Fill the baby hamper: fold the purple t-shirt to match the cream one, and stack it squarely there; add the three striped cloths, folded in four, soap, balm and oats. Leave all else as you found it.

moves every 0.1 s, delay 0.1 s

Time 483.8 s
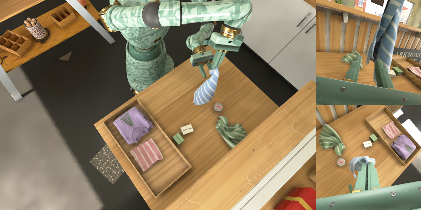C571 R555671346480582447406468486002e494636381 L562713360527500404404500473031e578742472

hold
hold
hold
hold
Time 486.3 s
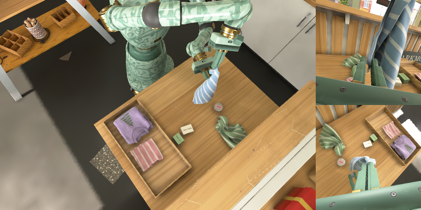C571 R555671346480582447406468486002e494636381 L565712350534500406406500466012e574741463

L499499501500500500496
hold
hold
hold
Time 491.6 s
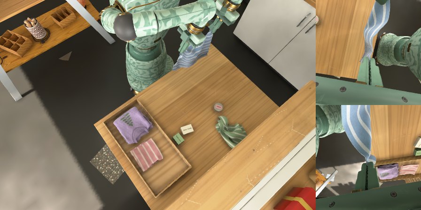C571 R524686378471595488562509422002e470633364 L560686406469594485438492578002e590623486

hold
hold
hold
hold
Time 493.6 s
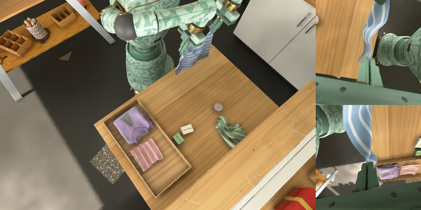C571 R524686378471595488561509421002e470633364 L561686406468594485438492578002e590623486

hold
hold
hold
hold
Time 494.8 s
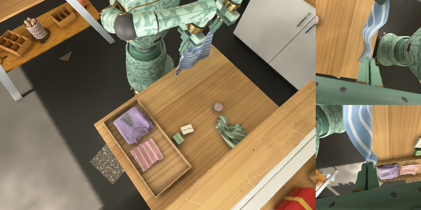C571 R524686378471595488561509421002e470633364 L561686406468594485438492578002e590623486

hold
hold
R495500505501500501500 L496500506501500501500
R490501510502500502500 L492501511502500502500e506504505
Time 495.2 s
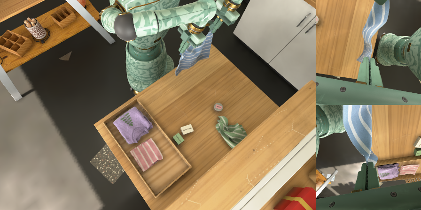C571 R524686378470595488561510422002e470633364 L560686407468594485438491578002e590623486

R487501514502499502500 L489501516503500502500e509508507
R485501515502499502500 L488502518503500502500e511510508
R485502515503500502500 L488502519503501502500e511511508
R485502515503500502500 L488502518503501502500e511511508
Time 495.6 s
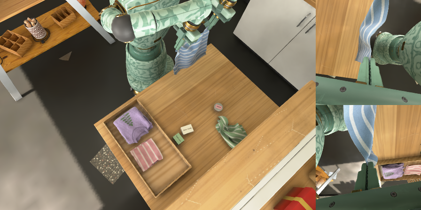C571 R519687384468594490562513422002e469633363 L556686413466593488438487578002e593626489

R486504514502500502500 L489503516503500502500e511512506
R488504513 L491503514502500502500e510512505
R489504512502500501500 L491504514e510513505
R489504512502500502500 L491505514502500501500e510513504
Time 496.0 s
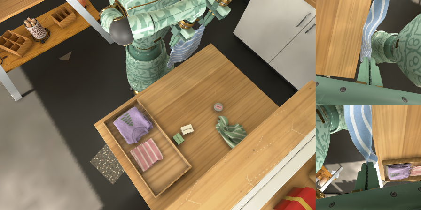C571 R513689389466594493561516423002e467634361 L552688420463593491439483578002e598631492

R489505511502500502500 L491505513502500502500e508511503
R490505510 L492504511e506509503
R492503508502500501500 L493503509501500501500e505508502
R494502506 L495503508502500501500e504507500
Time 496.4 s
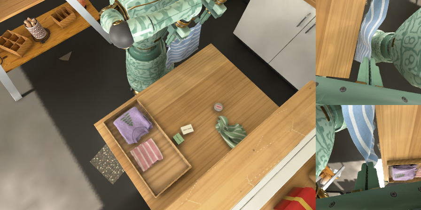C571 R509691394464593495561519423002e466637359 L549690425462592493439481577002e601635494

R497501504
L499500502
hold
hold
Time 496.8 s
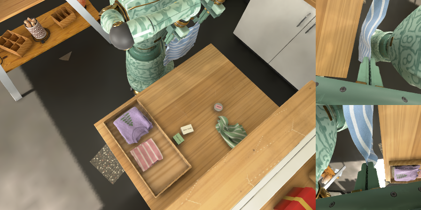C571 R508691395464593496561520423002e466638359 L548691426461592494439479577002e602637494

R500500500
hold
hold
R499499500 Le503504499
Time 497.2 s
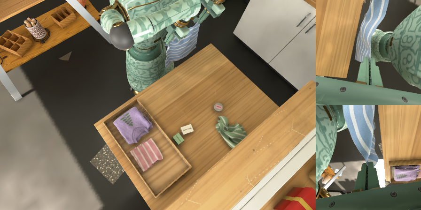C571 R508691395464593496561520423002e466638359 L548691426461592494439479577002e602637494

L500500501
R498500500 L501500501e504507499
R498500499 L501499501e504506500
L501499501
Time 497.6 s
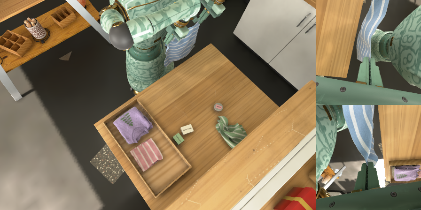C571 R508692395464593496561520423002e466638358 L548691427461592494439479577002e604639494

R498499500 L501499502
R497500500 L501500502
R498500499 L501500502
R498500499 L501500502
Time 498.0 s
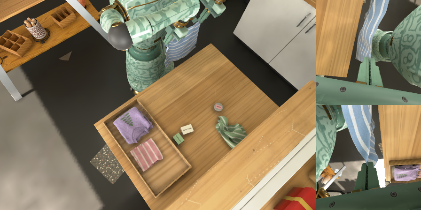C571 R507692394464593496561520423002e465638358 L549691427461592494439479577002e604640495

R498499499 L502499502
R498499499 L502499502
R498500499
R497500499500501501500 L501500502500501500500
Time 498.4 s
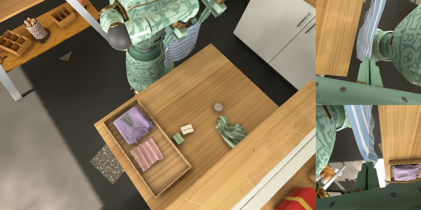C571 R506691394464593496561520423002e464637358 L550691428461592494439479577002e605640496

R497500499 L501500502
R498499499500500500500 L501500502
R498499499 L501499502
R500500501 L499499500
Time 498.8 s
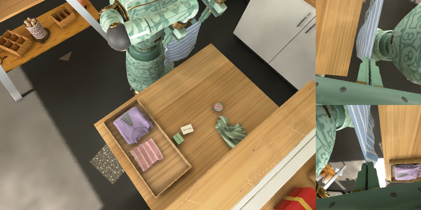C571 R505691393464593496560521423002e463637357 L550691428461592494440479577002e605641496

R500500501
hold
hold
hold
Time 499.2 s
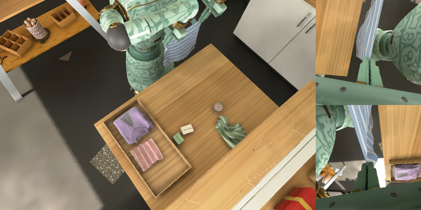C571 R506692393463593496560521423002e463638358 L550691428461592495440479577002e605641496

L500500501
hold
hold
hold
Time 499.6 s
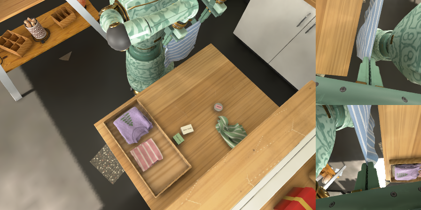C571 R506691393463593496560521423002e463638358 L550691428461592494440479577002e605641496

hold
hold
hold
hold
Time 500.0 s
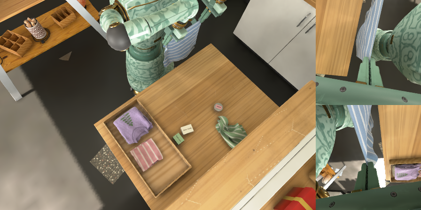C571 R506691393463593496560521423002e463638358 L550691428461592495440479577002e605641496

hold
hold
hold
hold
hold
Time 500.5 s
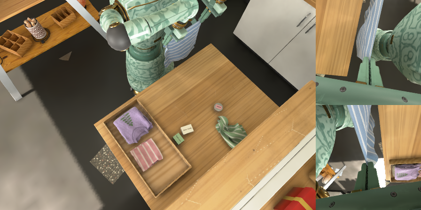C571 R506691393463593496560521423002e463638358 L550691428461592495440479577002e605641496

hold
hold
hold
hold
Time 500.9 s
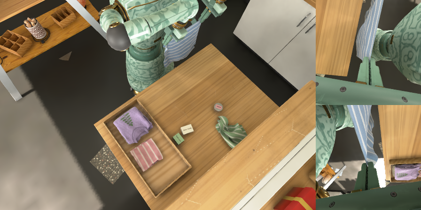C571 R506691393463593496560521423002e463638358 L550691428461592495440479577002e605641496

hold
R492511503499499506500 L492511503502499502500
R485523505498497512500 L486523505504499504500
R489529503500498510500 L490528504505500504500
R496528502503499506500 L496528503504500504500
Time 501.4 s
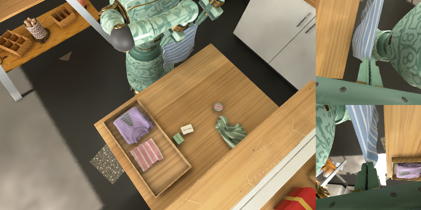C571 R502698394454589494560526424002e466639358 L547697429458591498440474576002e606642494

R499528501504500503500 L498528502504500503500
R499528500504500502500 L499528501504500503500e504509491
R500528500504500502500 L500529500504500502500
R500529500504500503500 L501530500504500502500
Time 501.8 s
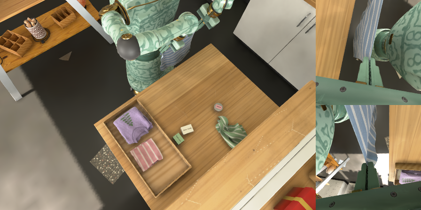C571 R502712394449586499558534426002e471650354 L546711429453588504442466574002e608649489

R501531499505500504500 L502532499504500504500
R502533497506500504500 L502533498505500505500
R504534495506500504500 L504534495506500505500
R506534492506500504500 L507534492506500504500
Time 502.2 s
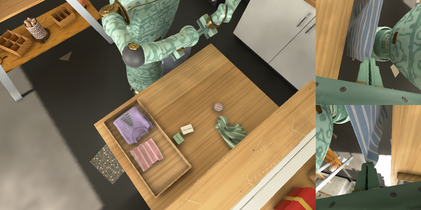C571 R502724393444583505556542429002e474658352 L547724428448585510444458572002e610655484

R511533486506500505500 L511533488506500504500
R515531481506500505500 L515531482506499504500
R519526476506500504500 L520527476506499505500e496518473
R521521473506500503500 L522521473506500504500
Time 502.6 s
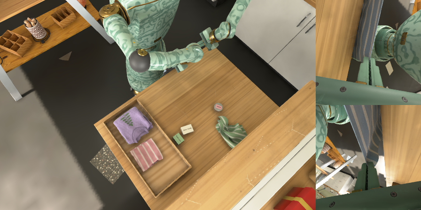C571 R508738387438577513552553433002e479667353 L552738422442580518448447567002e611664475

R522514472502500501500 L522514473502500501500
R522509472498499499500 L522509473498500498500
R522505472496499497500 L523505473497500497500
R522504472496500497500 L522504473497500497500
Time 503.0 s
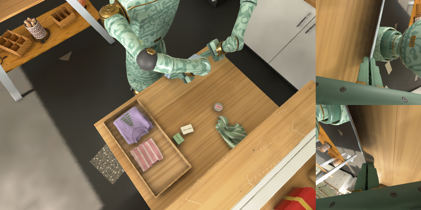C571 R517744375437576515551556435002e486671357 L562744410441578520449445566002e608670465

R521504471496500497500 L522504472496500497500
R521502472496500497500 L522503472496500496500
R522501473496500497500 L522501473496500496500
R522501473496499496500 L522501473496500496500
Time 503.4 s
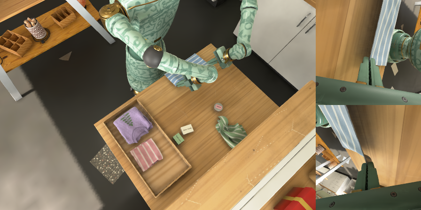C571 R526746363440579511553550432002e492672361 L571745398444581516447450568002e605672457

R522501472493499495500 L523501473493500495500
R523501470490500493500 L523501471491500493500
R524501469489500491500 L524500470490500491500
R525501468489499491500e511516512 L525500469489500491500
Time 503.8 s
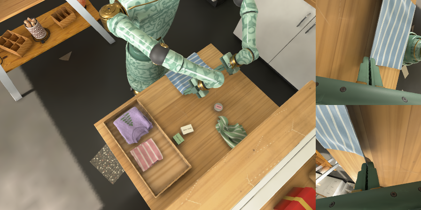C571 R536747351446584503557539427002e499676367 L580746386450586508444461573002e601674451

R524500469489499492500e512519514 L524500470489500491500e491500489
R522500472489500492500e512519517 L522500473489499491500
R518499476489500491500e507510511 L519499477489499491500
R514499482489500492500e501501502 L515499482490500492500
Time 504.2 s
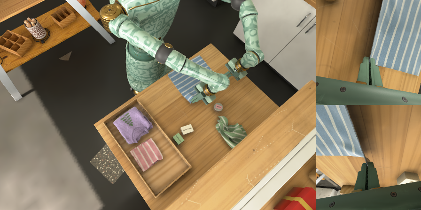C571 R546748339456589490560521423002e504684374 L590747374461592494439479577002e598675446

R509499489493500495500 L508499490493500494500
L503499497
R501499499499500499500
hold
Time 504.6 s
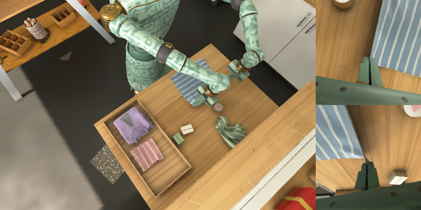C571 R549748335462591483561511422002e505685375 L593747370467593487438489578002e598675446

hold
hold
R496491505499500499500 L497491505499500499500
R492482510497500498500 L493483509497500498500
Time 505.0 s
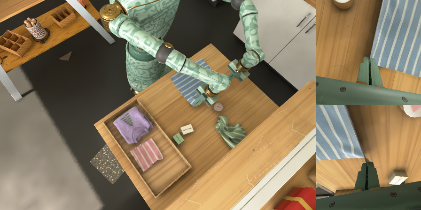C571 R549748335462591483561511422002e505684374 L593747370467593487438489578002e598675446

R488476516497500497500 L490477514497500498500
R486477519497500498500 L489477517497500498500
R486481520497501498500 L489480517496500498500
R486484521496501497500 L489484518495500497500
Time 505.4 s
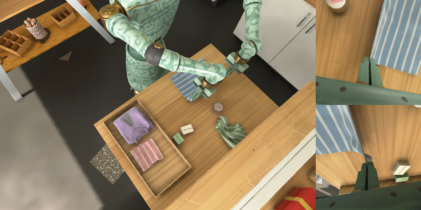C571 R544739341466591477562504422002e494671363 L589738376471594482438496578002e603667454

R485486522495500496500 L488486520495500496500
R485488523494500496500 L486488522495500496500
R484491525495501496500 L485491523495501496500
R483494527495501496500 L485494524494501496500
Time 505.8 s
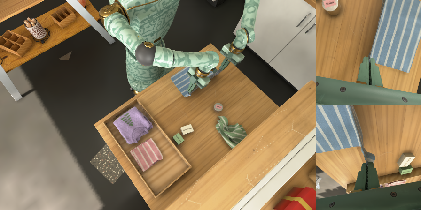C571 R538734350471591470562494422002e486663358 L584733384477594475438506578002e607660466

R482499529493500495500 L485499526493500495500
R481505530491500494500e491502494 L484505528492500494500
R480510531491500493500e494505495 L483510528492500493500e505499524
R480514530492501493500 L482513527492500493500e508511523
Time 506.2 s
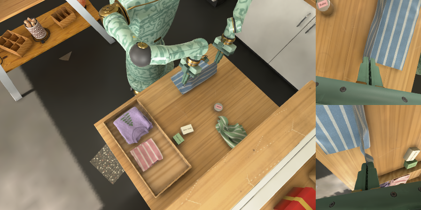C571 R531734363480589460561480423002e481660355 L578734395485592464439520577002e609656477

R482518527494501495500 L483517525493500495500e509518520
R484522525495500497500 L485521523495500497500e507520513
R486522521496500498500 L487522519497500497500
R489520516497500498500 L490520515497500497500
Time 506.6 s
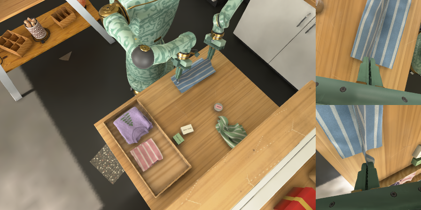C571 R524743374486587452559468426002e482664355 L571742406491589456441531575002e612662485

R494511508 L495510508
L498503503
hold
hold
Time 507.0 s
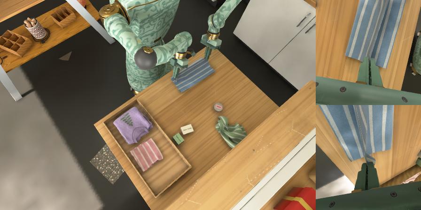C571 R522747377487586451558466426002e484668356 L569746408493588454442534574002e613666486

hold
R498504504500502499500 L498504504499502500500
R496510507500503498500 L495509508499504500500
R495513509501503498500 L494513510500505500500e503516507
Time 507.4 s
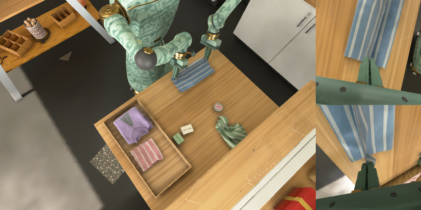C571 R521748378487586451556466425002e485669356 L569747409492588453443534575002e613667486

R495513508501504498500 L493513510500505499500e503520507
R496512506 L494512508
R496510505 L496509506
R496507504 L497507504
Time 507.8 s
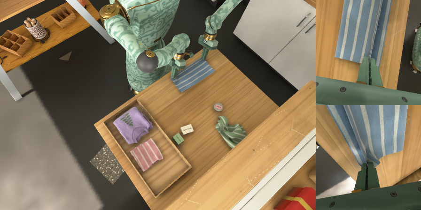C571 R520754381487587452553465422002e486674356 L566753413490588454447535578002e614673488

R497505504500500500510 L497505504500500500510
R497503504500500500508 L497503504500500500507
R497501504500500500505 L497501504500500500508
R497499504 L497499504
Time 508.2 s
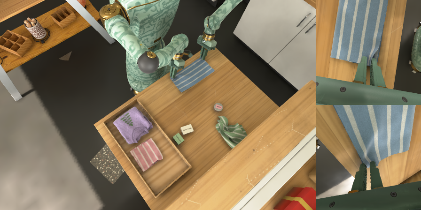C571 R518756383487587452553465422009e487676356 L565755414490588454447535578008e615675489

R497498504500500500513 L497498504500500500514
R497498504 L497498504
R498498504 L497498504
R498495503 L498495503
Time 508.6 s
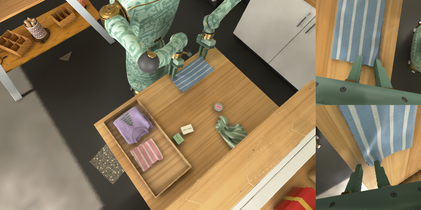C571 R517755384487587452553465422026e487676357 L564754416490588454447535578026e615676490

R498491503500500500504 L499491502500500500504
R498487502 L498487502
R499485502501500499500 L498485502500501500500
R501484499504502496500 L499485500502504497500
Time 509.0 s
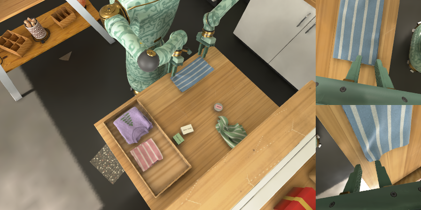C571 R517750385488587453552465422030e486672356 L563750417490588454448535578030e615673492

R503485496508503493503 L499486499504506495504
R504486492510504491500 L499487497505508493500
R505487491511504491500 L499488496504509493500
R505489492511504491500 L499489496504509493500
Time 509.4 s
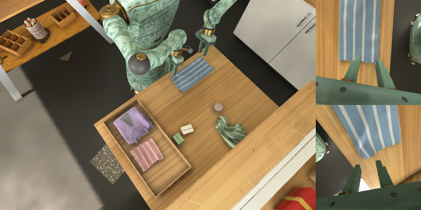C571 R518744382496594466544471415033e474671349 L563744416493591460460534585034e613665486

R505491494510504492500 L499492497504507494500e494482484
R503495496506502495500 L499495498503504496500
R501498499502501498500
hold
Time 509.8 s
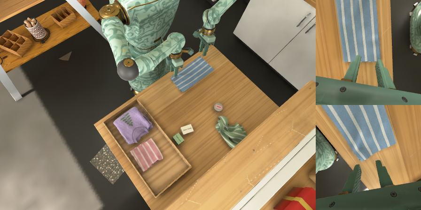C571 R520742380502597475539476411033e466673346 L563742415496593465468532589034e611660482

hold
hold
hold
R502499499503506499503 L499500500501506498503
R505499498505513499500 L497500499502512495500
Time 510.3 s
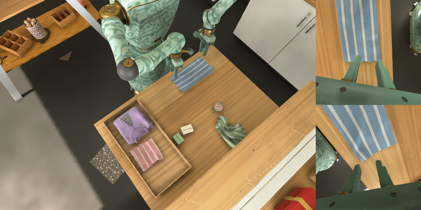C571 R520742381502597475538476411033e466673346 L563742415496593465469532589034e611660482

R507499495506516499500 L495499498502515494500
R508499495506515499500 L495499499502515494500
R510498494506515499500 L495499499502514495500
R511498493506516499500 L494498498502514495500
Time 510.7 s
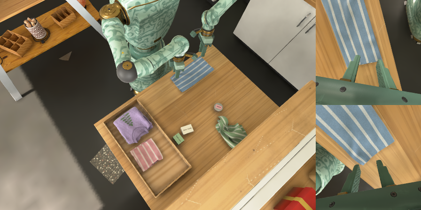C571 R523742379499599484517485403036e465677346 L561742414497595468491531595037e610657477

R513498492506516499500 L493498497501514494500
R513499492506515499503 L492499497501514494503
R514498493506515498500 L492499497502514495500
R514498494506516498500e501512501 L492499496502514495500
